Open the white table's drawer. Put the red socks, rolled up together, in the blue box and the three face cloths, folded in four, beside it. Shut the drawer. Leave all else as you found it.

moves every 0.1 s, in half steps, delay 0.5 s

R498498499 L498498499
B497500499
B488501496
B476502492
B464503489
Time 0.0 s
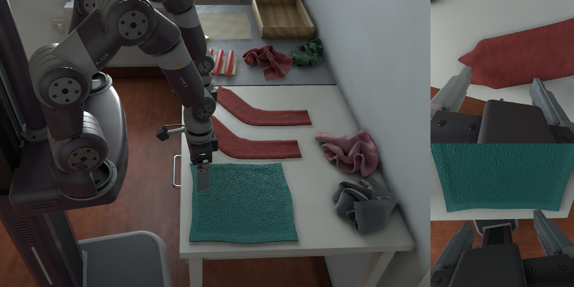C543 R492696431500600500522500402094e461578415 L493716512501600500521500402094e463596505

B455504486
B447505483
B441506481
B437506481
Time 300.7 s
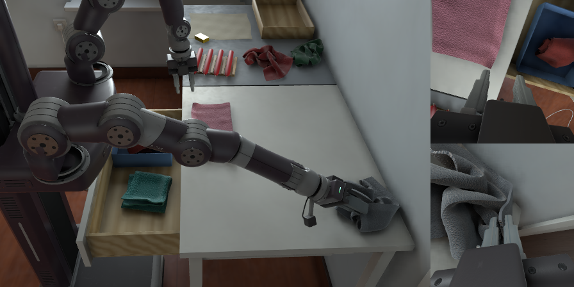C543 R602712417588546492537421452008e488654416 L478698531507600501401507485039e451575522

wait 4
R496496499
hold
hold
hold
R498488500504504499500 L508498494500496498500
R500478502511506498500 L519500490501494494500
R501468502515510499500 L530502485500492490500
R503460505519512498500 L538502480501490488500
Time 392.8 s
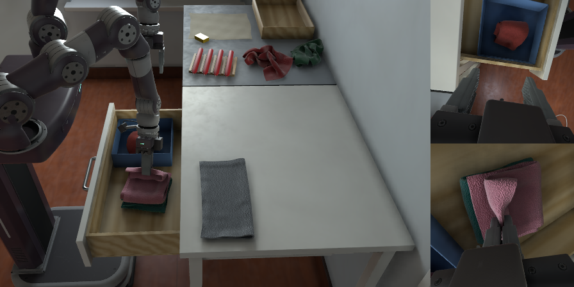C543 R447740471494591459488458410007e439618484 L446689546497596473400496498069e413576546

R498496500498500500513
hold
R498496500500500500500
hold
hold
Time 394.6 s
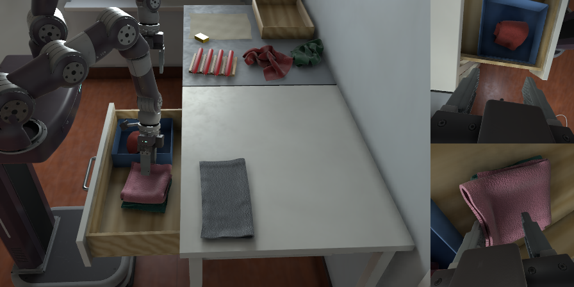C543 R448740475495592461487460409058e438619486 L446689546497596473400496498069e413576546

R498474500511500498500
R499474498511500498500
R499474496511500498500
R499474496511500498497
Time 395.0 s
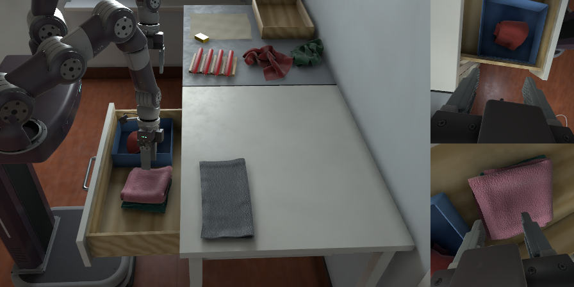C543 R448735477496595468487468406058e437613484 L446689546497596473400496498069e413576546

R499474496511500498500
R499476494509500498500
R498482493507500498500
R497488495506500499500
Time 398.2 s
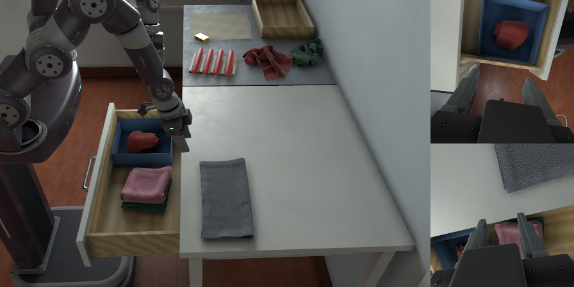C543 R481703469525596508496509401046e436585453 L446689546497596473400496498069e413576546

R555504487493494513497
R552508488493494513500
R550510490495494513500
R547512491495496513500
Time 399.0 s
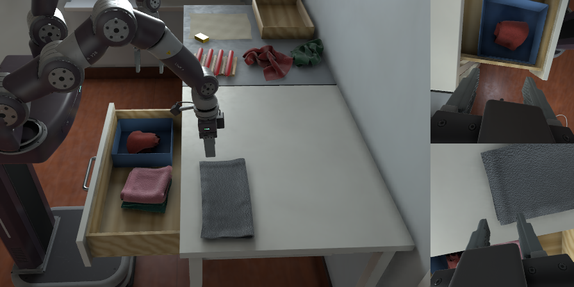C543 R501705464508600496502496400043e446598452 L446689546497596473400496498069e413576546

hold
R498498500
hold
R498500500
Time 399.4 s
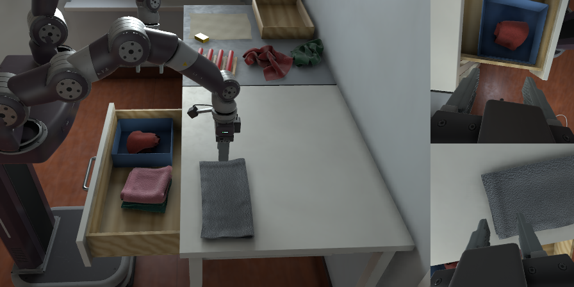C543 R509707462501600493505493400043e452610452 L446689546497596473400496498069e413576546

R499506498
R499514498
R499522498
R499528498
R499532498
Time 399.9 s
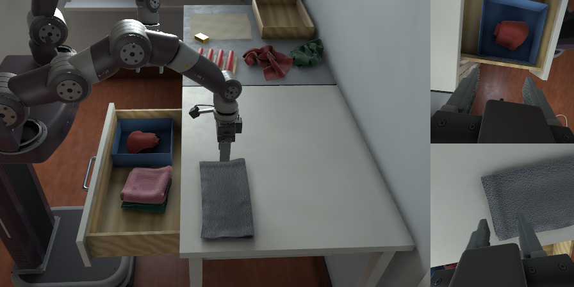C543 R510708462500600493506493400043e453612452 L446689546497596473400496498069e413576546

R497530497
R499522498
R498516500
hold
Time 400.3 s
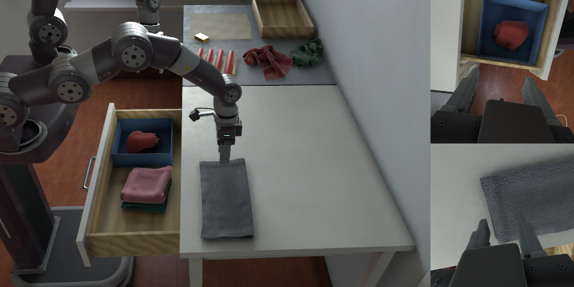C543 R509711462500600493506493400043e454614452 L446689546497596473400496498069e413576546

hold
hold
hold
R499500498
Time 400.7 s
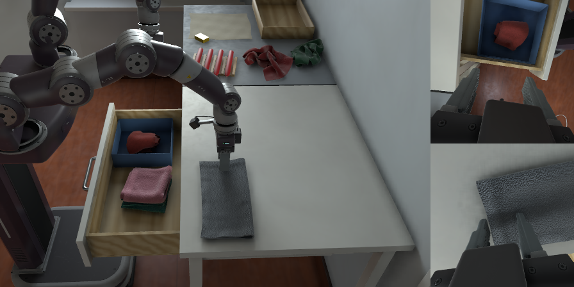C543 R510717462500600493506493400043e455618452 L446689546497596473400496498069e413576546

R499504498
R499506498
R498506500
R498504500
R499504498
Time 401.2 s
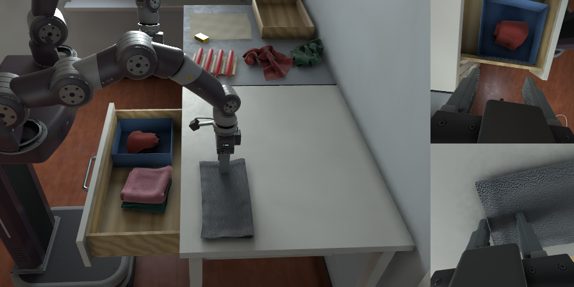C543 R509719462500600493506493400043e455619452 L446689546497596473400496498069e413576546

hold
R499504498500500500492
R499506498
R498506493498500500494
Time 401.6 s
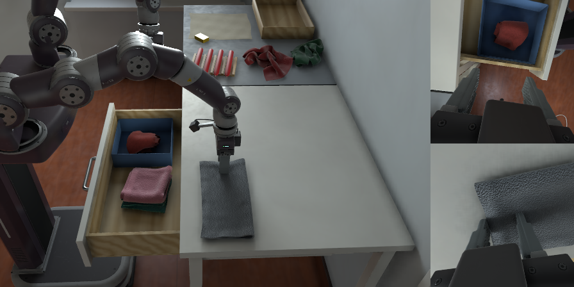C543 R509720462501600493506493400043e455620452 L446689546497596473400496498069e413576546

R498504491
R496504491496500501496
R497506489494500501500
R496506491494500501492
R496504491494500501500
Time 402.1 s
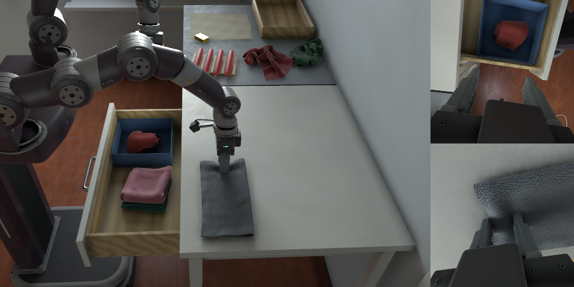C543 R510720462501600493506493400031e456620452 L446689546497596473400496498069e413576546

R496504491494500501496
R497506489490500500500
R496504491487500501492
R496504491490500500492
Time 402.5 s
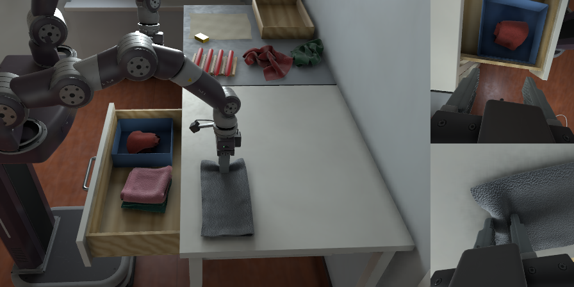C543 R510720460501600490506490401027e456620452 L446689546497596473400496498069e413576546

R498504491496500499494
R498504491498500501494
R498504493500500502495
R497504495500500500495
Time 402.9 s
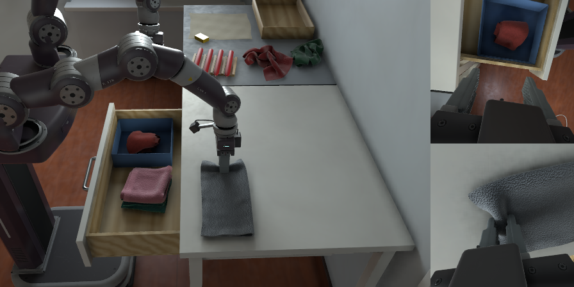C543 R510720459502599485505485401016e455621453 L446689546497596473400496498069e413576546

R497504495500500500495
hold
hold
hold
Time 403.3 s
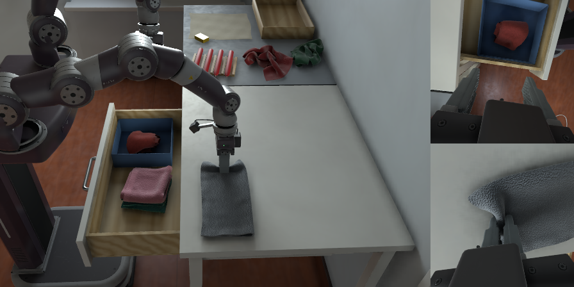C543 R510720458501598481506481402010e455621454 L446689546497596473400496498069e413576546

hold
R498494493
R495488488502502500500
R496476484504502501500
R496464483506500499500
R495458480506500499500
R497458479506500501500
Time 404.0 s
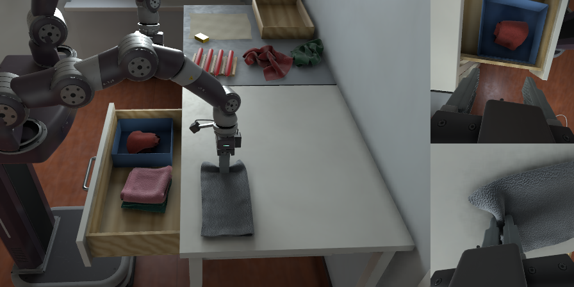C543 R510720458501598481506481402010e456621454 L446689546497596473400496498069e413576546

R497458481506500501500
R498460481
R498468485504500501500
R497478489
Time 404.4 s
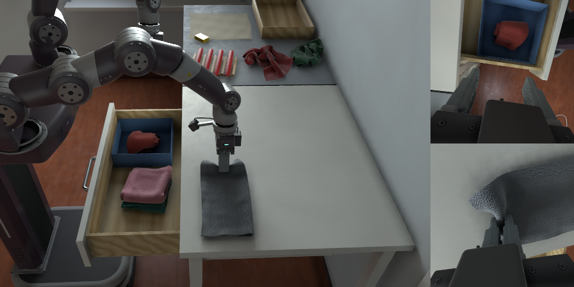C543 R509714454501599485505485401010e455616451 L446689546497596473400496498069e413576546

R498488493
hold
hold
hold
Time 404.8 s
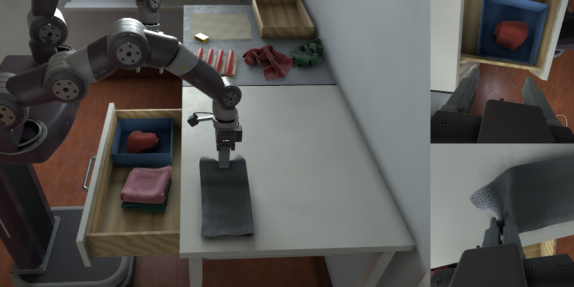C543 R509706450501599488505488401010e453609447 L446689546497596473400496498069e413576546

hold
R498488493502502499500
R498478485503500497500
R497466479503500495500
R498458475505500495500
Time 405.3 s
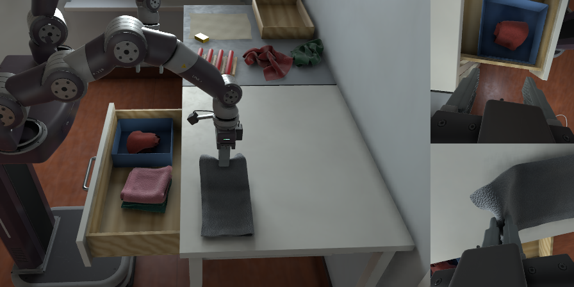C543 R509704449500599489505489401010e452607446 L446689546497596473400496498069e413576546

R496454472506500493500
R493454469506500493500
R489454469505500495500
R487456470505500495500
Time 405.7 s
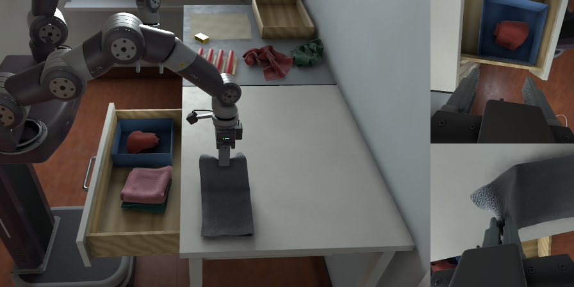C543 R509701447502599490505490401010e451605445 L446689546497596473400496498069e413576546

R481458467505500497500
R474460465504500499500
R465462465504500499500
R461462468504500499500
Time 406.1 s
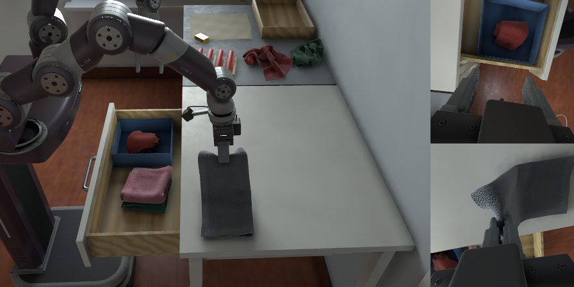C543 R508690440508600495505495400010e445594439 L446689546497596473400496498069e413576546

R457464475504500499500
R455468483
R453468491501500502500
R452468494501500504500
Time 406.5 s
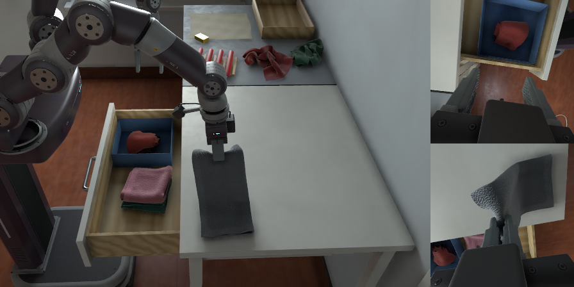C543 R504682434510600498505498400010e441588435 L446689546497596473400496498069e413576546

R448470495501500504500
R443470496501500504500
R441472496501500506500
R443476498
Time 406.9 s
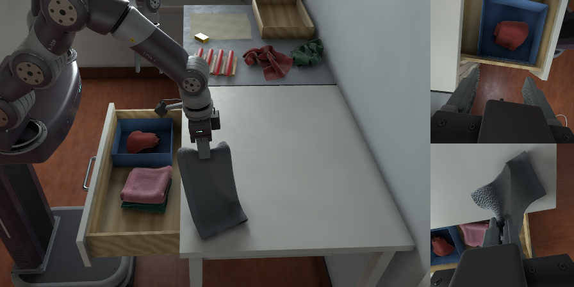C543 R495675429511599500505500400010e432579431 L446689546497596473400496498069e413576546

R445480499499500504500
R444484501499500506500
R444488509501500506500
R444490517501500504500
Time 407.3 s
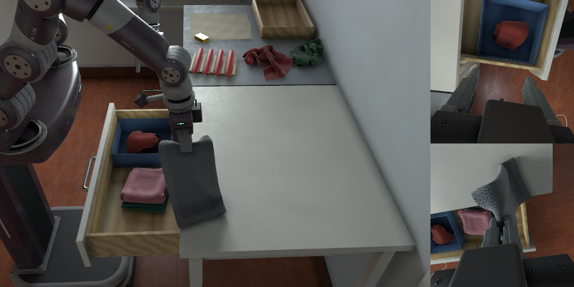C543 R483668428508600501505501400010e422572431 L446689546497596473400496498069e413576546

R444490527501500504500
R446492534501500506500
R450494537
R452496538501500504500
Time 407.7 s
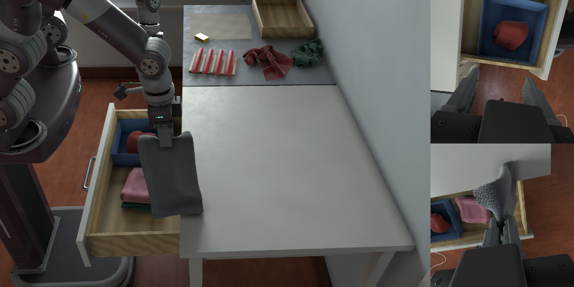C543 R471665428505600500505500400010e413567431 L446689546497596473400496498069e413576546

R456502539
R461512540
R465522543500500502500
R470530540
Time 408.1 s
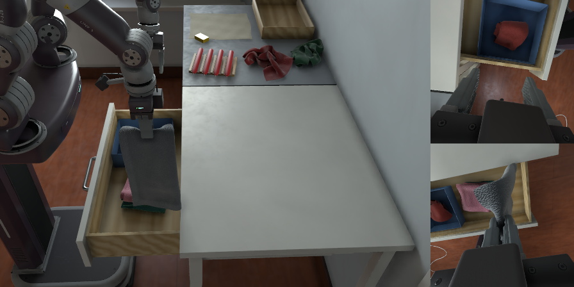C543 R460663434502600500505500400010e404564434 L446689546497596473400496498069e413576546

R478536532
R487536521
R495532513
R499526506
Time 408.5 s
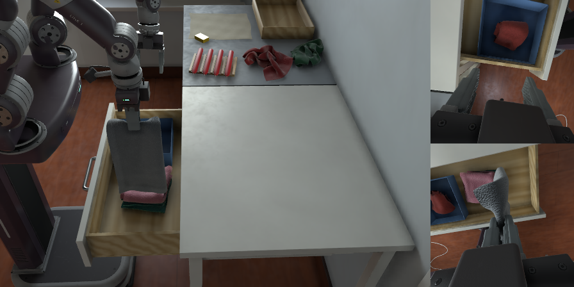C543 R451665443501600500505500400010e398562436 L446689546497596473400496498069e413576546

R498514501
hold
hold
R498498500
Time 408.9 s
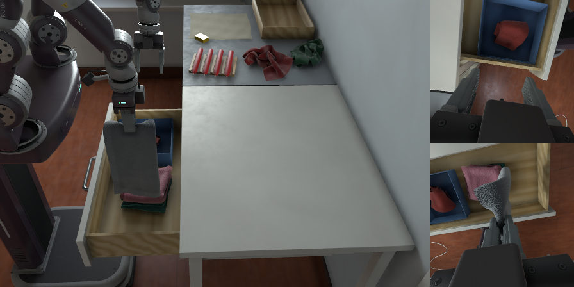C543 R447673449500600500505500400010e401563439 L446689546497596473400496498069e413576546

hold
hold
hold
hold
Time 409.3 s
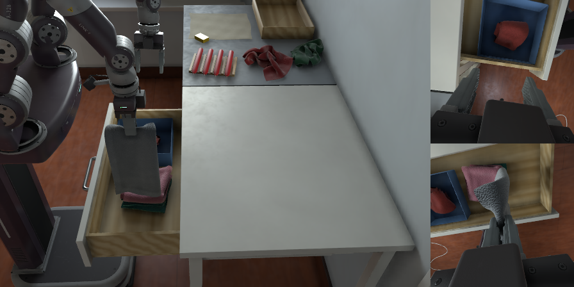C543 R447676450500600500505500400010e404564440 L446689546497596473400496498069e413576546

hold
hold
hold
hold
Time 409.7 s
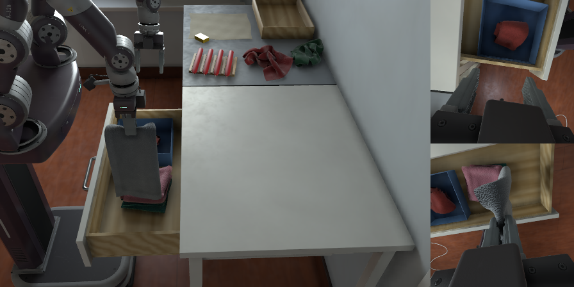C543 R447676450500600500505500400010e404564440 L446689546497596473400496498069e413576546

hold
hold
hold
hold
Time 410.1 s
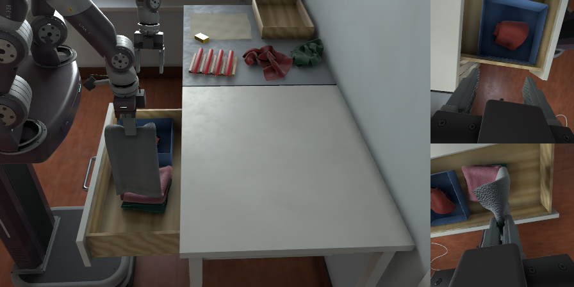C543 R447676450500600500505500400010e404564440 L446689546497596473400496498069e413576546

hold
hold
hold
hold
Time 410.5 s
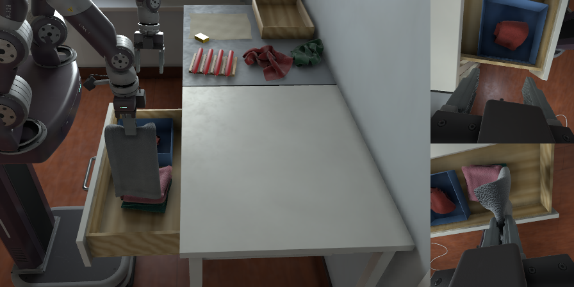C543 R447676450500600500505500400010e404564440 L446689546497596473400496498069e413576546

hold
hold
hold
hold
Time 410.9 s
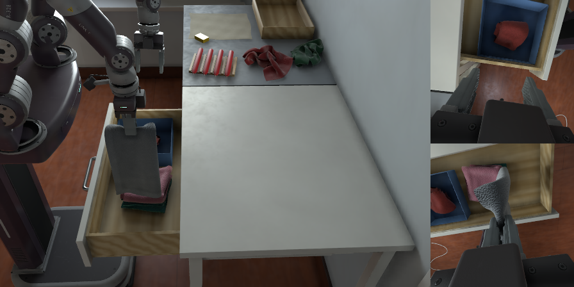C543 R447676450500600500505500400010e404564440 L446689546497596473400496498069e413576546

hold
hold
hold
hold
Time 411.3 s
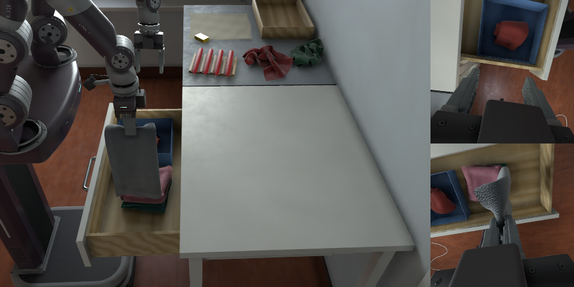C543 R447676450500600500505500400010e404564440 L446689546497596473400496498069e413576546

hold
hold
hold
hold
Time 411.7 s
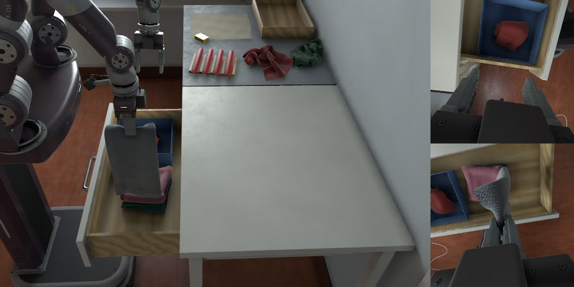C543 R447676450500600500505500400010e404564440 L446689546497596473400496498069e413576546

hold
hold
hold
R500506502500504500500
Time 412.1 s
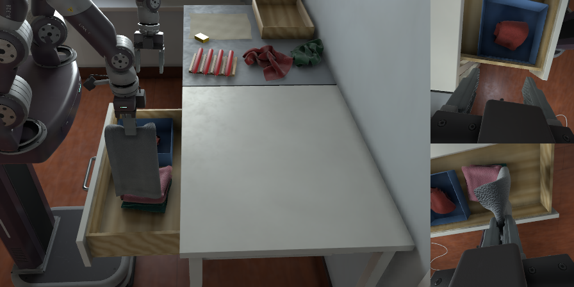C543 R447676450500600500505500400010e404564440 L446689546497596473400496498069e413576546

R501512504500506500500
R502518511500508498500
R502522515500510498500
R502522519494510499500
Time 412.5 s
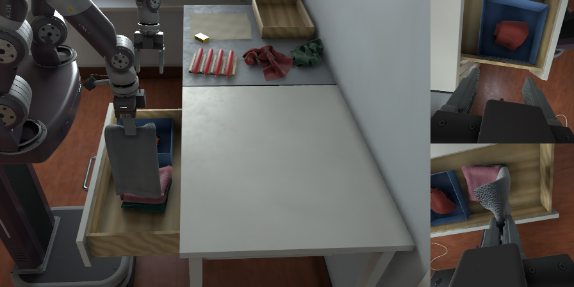C543 R447676450500600500505500400010e404564440 L446689546497596473400496498069e413576546

R501520523490508500500
R500518525492506500500
R500518525494504501500
R500520527
